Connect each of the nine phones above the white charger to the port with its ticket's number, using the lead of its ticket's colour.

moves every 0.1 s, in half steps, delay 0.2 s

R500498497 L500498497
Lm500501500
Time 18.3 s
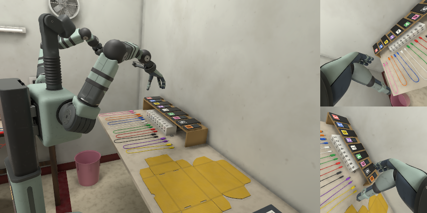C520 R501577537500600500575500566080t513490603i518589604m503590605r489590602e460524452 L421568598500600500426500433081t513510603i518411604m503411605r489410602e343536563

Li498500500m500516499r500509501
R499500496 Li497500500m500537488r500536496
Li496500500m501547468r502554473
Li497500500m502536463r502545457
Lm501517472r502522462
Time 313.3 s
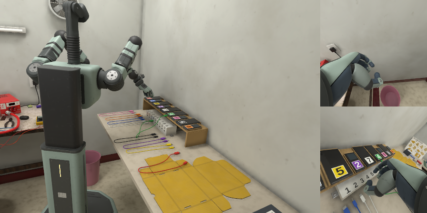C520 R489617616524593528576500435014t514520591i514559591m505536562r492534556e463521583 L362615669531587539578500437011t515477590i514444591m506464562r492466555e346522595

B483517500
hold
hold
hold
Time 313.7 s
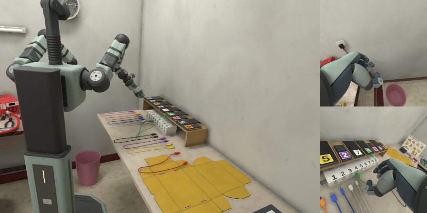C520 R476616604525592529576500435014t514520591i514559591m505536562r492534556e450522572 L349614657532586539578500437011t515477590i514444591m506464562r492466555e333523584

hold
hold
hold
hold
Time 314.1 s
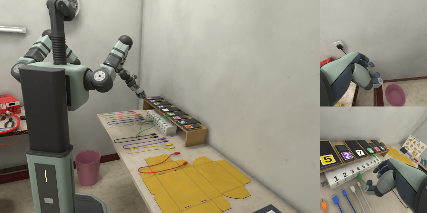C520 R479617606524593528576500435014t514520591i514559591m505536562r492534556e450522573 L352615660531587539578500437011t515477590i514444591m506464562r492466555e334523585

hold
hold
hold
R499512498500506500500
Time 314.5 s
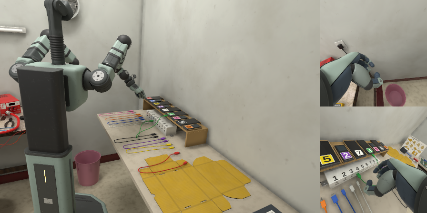C520 R478617606524593529576500435014t514520591i514559591m505536562r492534556e450522573 L351615659531587539578500437011t515477590i514444591m506464562r492466555e334523585

R498530501500512500500
R499552504500518500500
R501570508500524500500
R501586510500530500500
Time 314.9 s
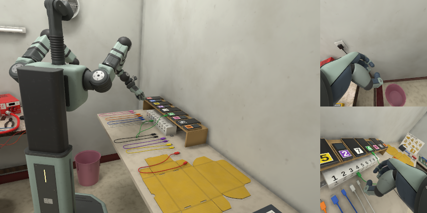C520 R478620606525593527573500432014t514520591i514559591m505536562r492534556e450525575 L351614659531587539578500437011t515477590i514444591m506464562r492466555e334523585

R501594508502532499500
R499592504501532497500
R499586503500530500500
R498574501500522500500
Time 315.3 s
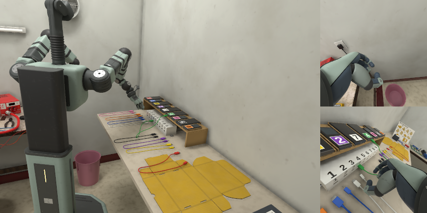C520 R479641609531593520555500416014t514520591i514559591m505536562r492534556e449541586 L351615659531587539578500437011t515477590i514444591m506464562r492466555e334523585

R499560498502514499500
R499544496
R499530496
R497516499
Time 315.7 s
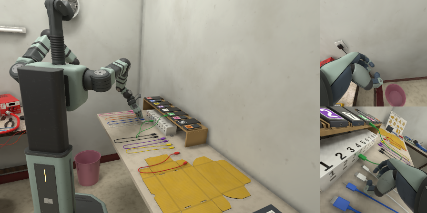C520 R479657609534593516541500409014t514520591i514559591m505536562r492534556e447558592 L351615659531587539578500437011t515477590i514444591m506464562r492466555e334523584

hold
hold
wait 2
R509504501500496500500
R518514502500492500500
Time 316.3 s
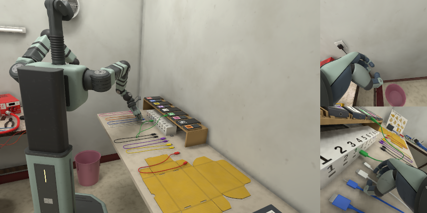C520 R478660609534593516542500409014t514520591i514559591m505536562r492534556e447562592 L351615659531587539578500437011t515477590i514444591m506464562r492466555e334523584

R518518502500494500500
R509516501500496500500
R501512504
R498506505
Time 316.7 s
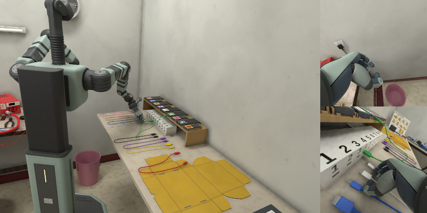C520 R481663610533593517545500411014t514520591i514559591m505536562r492534556e447564592 L351615659531587539578500437011t515477590i514444591m506464562r492466555e334523584

R496502506
R494502506
R495504504
R497504503
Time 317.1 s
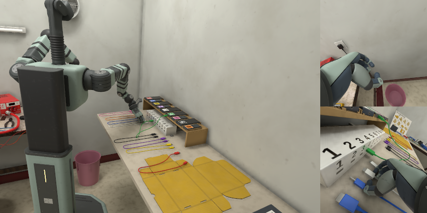C520 R482665611533593517546500411014t514520591i514559591m505536562r492534556e446567593 L351615659531587539578500437011t515477590i514444591m506464562r492466555e334523584

R498504501t499499500
hold
Rt499500501i500499500
Rt500503501i501495500
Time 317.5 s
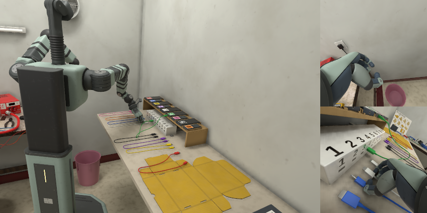C520 R481665612533593518546501411013t515522590i514559591m505536562r492534556e446567593 L351615659531587539578500437011t515477590i514444591m506464562r492466555e334523585

hold
R499504498t500503501i501495500
Ri500495500
Rt499502500i500495500
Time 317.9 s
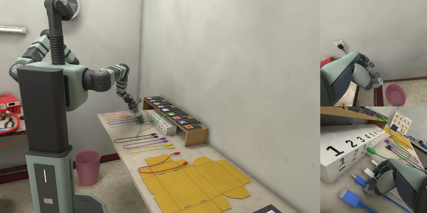C520 R481665612533593518546501411010t515523590i515556591m505536562r492534556e446567593 L351615659531587539578500437011t515477590i514444591m506464562r492466555e334523585

Rt499502500i500497500
R501504497t500502499i501497498r500500499
Rt500507497i501493496m500500498r500500497
Rt501511495i502489493m500500497
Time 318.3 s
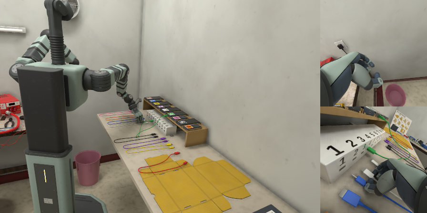C520 R481665612533593518546501411006t515525590i515551592m505536562r492534556e446567593 L351615659531587539578500437011t515477590i514444591m506464562r492466555e334523585

Ri502490494
Rt501512495i502488494m500500497r500500498
Rm500500497r500500498
Rr500500498
Rm500500497r500500498
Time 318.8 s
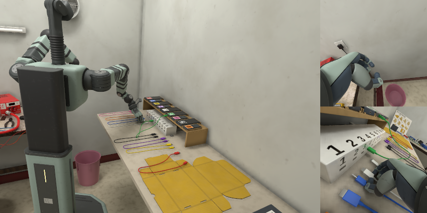C520 R481666612533593518546501411005t515526590i515551591m505536559r492534553e445568593 L351615659531587539578500437011t515477590i514444591m506464562r492466555e334523585

hold
Rm500500498r500501498
hold
Rm500501498r500501498
hold
R501492496
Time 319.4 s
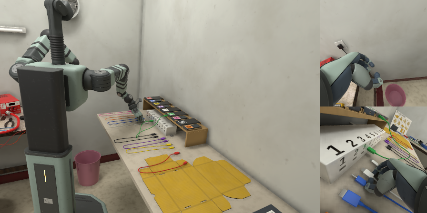C520 R481666612533593518546500411005t515526590i515550591m506536555r492535549e445568593 L351615659532587539578500437011t515477590i514444591m506464562r492466555e334523585

R499478496
R499460496
R497448491498498501500
R505446471499496503500
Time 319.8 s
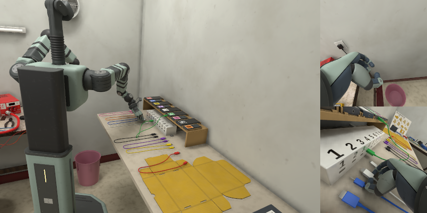C520 R481664612533593517546500411005t515526590i515550592m506537553r492535548e446566593 L351615659531587539578500437011t515477590i514444591m506464562r492466555e334523585

R515454452499498503500
R524472436499498503500
R529490426498498501500
R532504423496498501500
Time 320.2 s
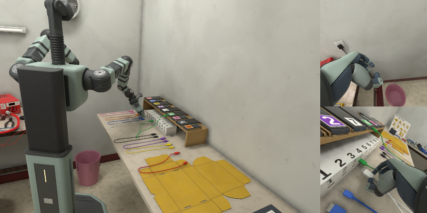C520 R483652605532593517548500412005t515526590i515550592m506537553r492535548e451554590 L351615659531587539578500437011t515477590i514444591m506464562r492466555e334523584

R536512426497498503500
R536520434499498503500
R539526442
R537524449
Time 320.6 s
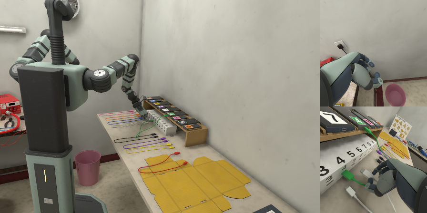C520 R491654589530594516549499413005t515526590i515550592m506537553r492535548e462549584 L351615659531587539578500437011t515477590i514444591m506464562r492466555e334523585

R534516457
R528510465
R523504469
R516500478
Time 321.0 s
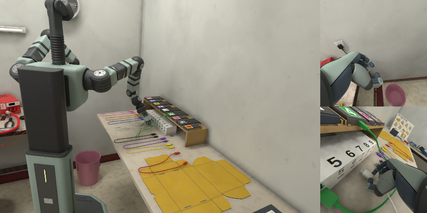C520 R499659579530594516550499413005t515526590i515550592m506537553r492535548e470552580 L351615659531587539578500437011t515477590i514444591m506464562r492466555e334523585

R510498486
R506498492t501513494i503487493r500501499
hold
hold
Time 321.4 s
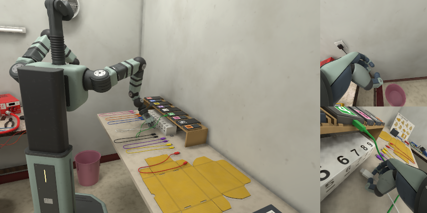C520 R503660575530594516550499413005t515526590i515550592m506537553r492535548e473552578 L351615659531587539578500437011t515477590i514444591m506464562r492466555e334523585

R497498499
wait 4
R497498499
hold
hold
R501496497501500502500
R506496498501502502500
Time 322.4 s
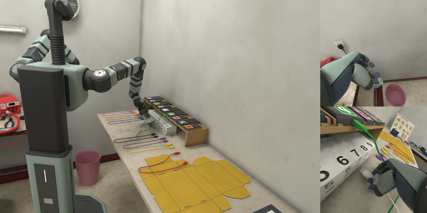C520 R503660575530594516550499413005t515526591i515550592m506537553r492536547e473552577 L351615659531587539578500437011t515477590i514444591m506464562r492466555e334523585

R508496499499502503500
R506496500499502503500
R506496500499504503500
R506496500501504502500
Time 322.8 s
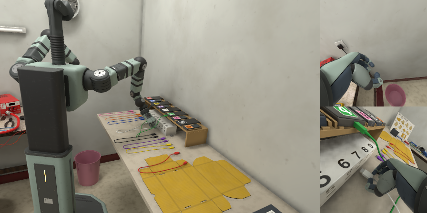C520 R505659575528595515549500413005t515526591i515550592m506537553r492536547e474552576 L351615659531587539578500437011t515477590i514444591m506464562r492466555e334523585

R507496502501502502500
R505496502
R505498502
R505498502
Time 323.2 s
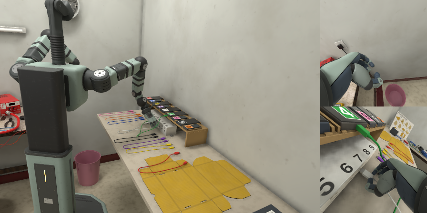C520 R506659576527595514547500412005t515526591i515550592m506537553r492536547e475551575 L351615659531587539578500437011t515477590i514444591m506464562r492466555e334523585

R503496501
R501494504
R501496504
R501496504
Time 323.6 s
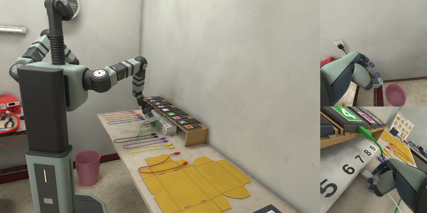C520 R507658576527595514547500412005t515526591i515550592m506537553r492536547e475551575 L351615659531587539578500437011t515477590i514444591m506464562r492466555e334523585

R501498504
R501500504
R501504502t502514493i503487492
hold
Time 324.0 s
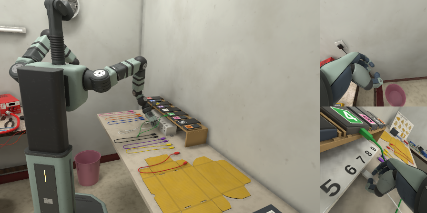C520 R507658577527595514547500412005t515526591i515550592m506537553r492536547e475551575 L351615659531587539578500437011t515477590i514444591m506464562r492466555e334523585

hold
R502500499
hold
hold
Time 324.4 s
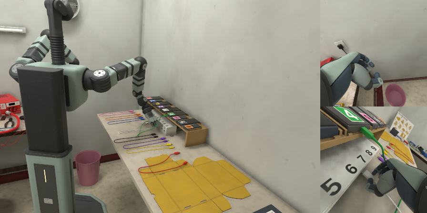C520 R507659577527595514547500412005t515526591i515550592m506537553r492536547e475552576 L351615659531587539578500437011t515477590i514444591m506464562r492466555e334523585

R503498501505502502500t502517491i504484490
R505496502507504502500t503525484i505478483r500500501
R507494502497504497500t504527482i506476481
R508494504489504493500t504527481i506476480
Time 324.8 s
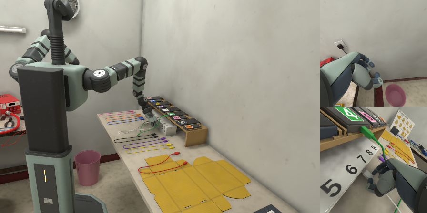C520 R507659577526595516546502411005t515526591i515550592m506537553r492536547e476552575 L351615659531587539578500437011t515477590i514444591m506464562r492466555e334523585

R508496506502506499500i506475480
R510498505517506507500t505528480r500500499
R513500506507504502500
R513500506489504493500
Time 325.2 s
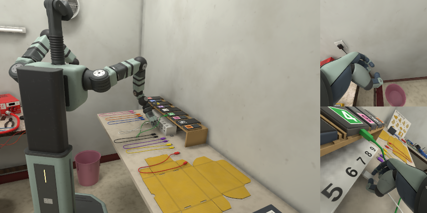C520 R508658577527595514542502409004t513526591i515550592m506537553r491536548e475552576 L350615659532587539578500437011t515477590i514444591m506464562r492466555e334523585

R510498509497504499500t507528479i506474478
R505498507515504507500
R505498502507504502500
R505498502488504491500i506472476
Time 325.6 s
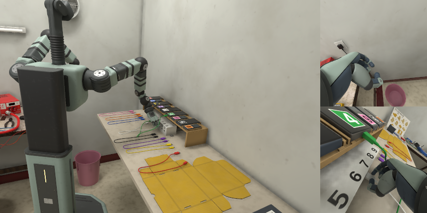C520 R510658578526595514539503408003t510528591i515551593m506537553r492536547e476552575 L351615659531587539578500437011t515477590i514444591m506464562r492466555e334523585

R504498505492504494500
R501498504504500501500
R500498500507494502500
R495500498503492501500
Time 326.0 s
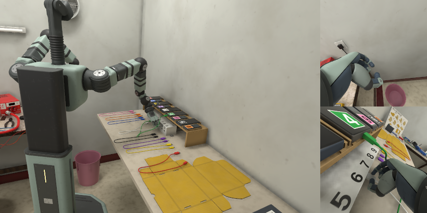C520 R510658578528595512536501407003t510528591i515551594m506537553r492536547e475553576 L351615659532587539578500437011t515477590i514444591m506464562r492466555e334523585

R495500498500494500500
hold
R496498499
hold
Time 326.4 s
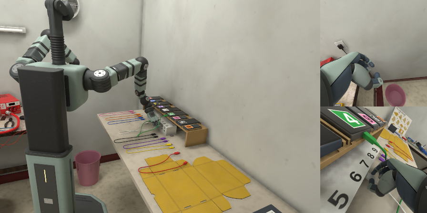C520 R510658578527595515540503408003t511528591i516551594m506537553r492536547e476552574 L351615659531587539578500437011t515477590i514444591m506464562r492466555e334523585

hold
R495498498
R492498496
R492498494
R489498493
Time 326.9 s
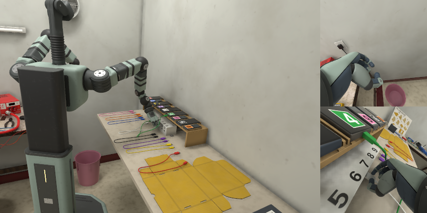C520 R510658578527595515540503408003t511528592i516551594m506537553r492536547e476552574 L351615659531587539578500437011t515477590i514444591m506464562r492466555e334523585

hold
hold
hold
hold
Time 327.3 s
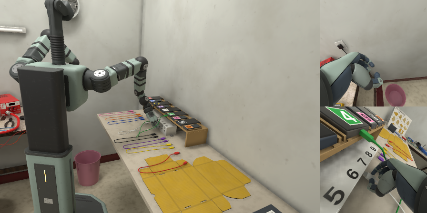C520 R508658578527595515540503408003t511528591i516551594m506537553r492536547e476551574 L351615659531587539578500437011t515477590i514444591m506464562r492466555e333523585

R499498496
hold
Rt508526480i506473477
R494498496t507523484i505475481
R489498493t506521486i504477483m500501500
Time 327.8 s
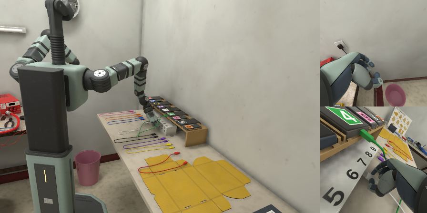C520 R509658577527595515540503408003t511528591i516551594m506537553r492536547e476551574 L351615659531587539578500437011t515477590i514444591m506464562r492466555e334523585

R487498494t506520487i504478485
R487496494t506519488i504480486
Rt506519489i504481487
Rt506518489
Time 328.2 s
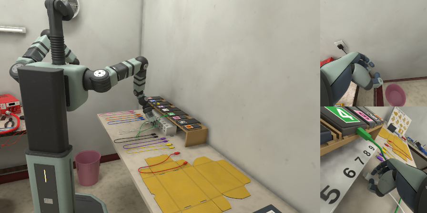C520 R507658577527595515540503408004t511527592i516550594m506538553r492536547e476551574 L351615659531587539578500437011t515477590i514444591m506464562r492466555e334523585

Ri504482488
Rt505519489i504483489
Rt505519489
R496498499
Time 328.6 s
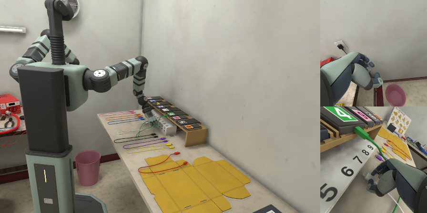C520 R506658576527595515540503408005t512526593i515549593m505538553r492536547e476551574 L351615659531587539578500437011t515477590i514444591m506464562r492466555e334523585

R487500505497500499500
R476500510496498499500t504518490
R469504515494498500500
R465508516493498498500
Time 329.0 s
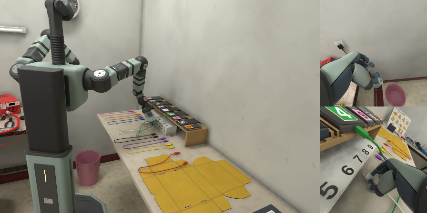C520 R505658577527595514540502408005t512526593i515549593m505538553r492536547e475551575 L351615659531587539578500437011t515477590i514444591m506464562r492466555e334523585

R476514510495498498500
R491516503496498499500
R499510498
hold
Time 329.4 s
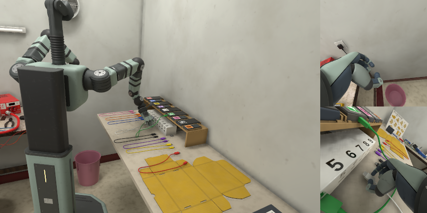C520 R499661580528596510542497409005t512525593i515548593m506538553r492536547e470554580 L351615659531587539578500437011t515477590i514444591m506464562r492466555e334523585

hold
R497498499
hold
R497500499
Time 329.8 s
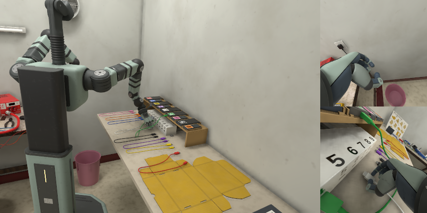C520 R499662580527596509542496409005t512525593i515548593m505538553r492536547e469556581 L351615659531587539578500437011t515477590i514444591m506464562r492466555e334523585

R499502498
R499502498
R499502498
R497502499
R497502499
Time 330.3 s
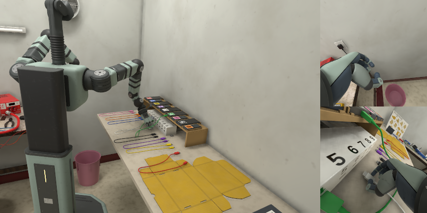C520 R499663580527596509542496409005t512525593i515548593m505538553r492536547e469557581 L351615659531587539578500437011t515477590i514444591m506464562r492466555e334523585

R497504499
R497498499
hold
hold
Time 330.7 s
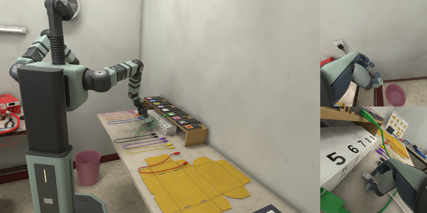C520 R499663580528596509542496409005t513525593i515548593m506538553r492536547e469557582 L351615659531587539578500437011t515477590i514444591m506464562r492466555e334523585

hold
hold
hold
R499496498
R499494498t503514493i503488493
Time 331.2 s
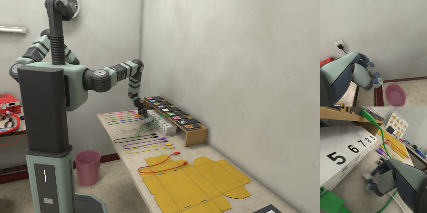C520 R499663580527596509542496409005t513525593i515548593m506538553r492536547e469557581 L351615659531587539578500437011t515477590i514444591m506464562r492466555e334523585

Rt501505498i501496498
Rt500499500i500501500
hold
Rt500498500
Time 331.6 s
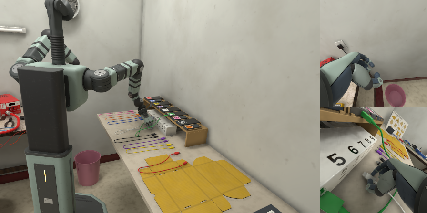C520 R499663580527596509542496409005t513525593i515548593m506538553r492536547e469557581 L351615659531587539578500437011t515477590i514444591m506464562r492466555e334523585

Ri500502500m500500501r500500501
Rt501496499i500506499m500499504r500499504
Rt501496498i499508498m500498506
Rt501498498i499506499m500499506r500499504
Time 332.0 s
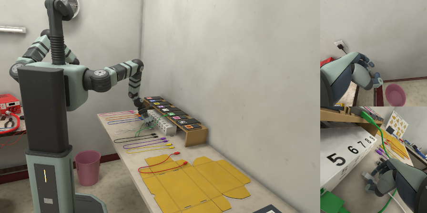C520 R499663580527596509542496409008t513523593i515550593m505538553r492536547e469557581 L351615659531587539578500437011t515477590i514444591m506464562r492466555e334523585

Rt501501499m500500505r500499504
Rm500500504r500499504
R497494499r500499504
R497488499
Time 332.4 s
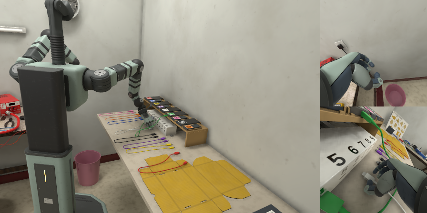C520 R499663580527596509542496409013t514521591i514557592m505537560r492535552e469557581 L351615659531587539578500437011t515477590i514444591m506464562r492466555e334523585

R497480497
R499474496
R499462496
R497456499
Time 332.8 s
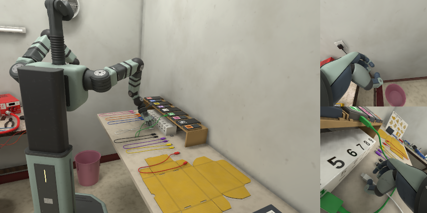C520 R499660580527596509542497409011t514522591i514557592m505536562r492534556e469555581 L351615659531587539578500437011t515477590i514444591m506464562r492466555e334523585

R497470499
hold
hold
hold
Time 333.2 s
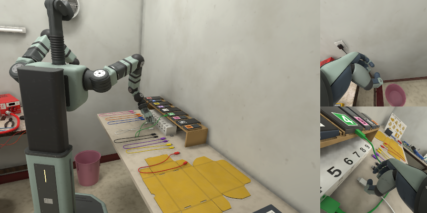C520 R499653580527596509542496409011t514522591i514557592m505536562r492534556e470548578 L351615659531587539578500437011t515477590i514444591m506464562r492466555e334523585

hold
hold
Rt500498503i499503504
Rt500489510i498513511
Rt499477513i498525512
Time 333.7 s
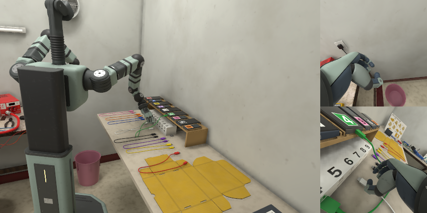C520 R499653580527596509542496409012t514522591i514557592m505536562r492534556e470548578 L351615659531587539578500437011t515477590i514444591m506464562r492466555e334523585

Rt501472509i500525507
Rt500478503i501518501
Rt499488500
Rt498495499i500503499
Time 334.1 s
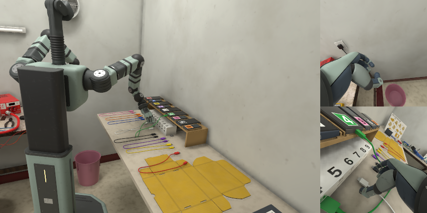C520 R499653580527596509542496409044t514502604i512581605m505536562r492534556e470548578 L351615659531587539578500437011t515477590i514444591m506464562r492466555e334523585

hold
Rt499505501i500499500
R497498497502500499500t500509501i500496501
R494498496t500512501i500493501
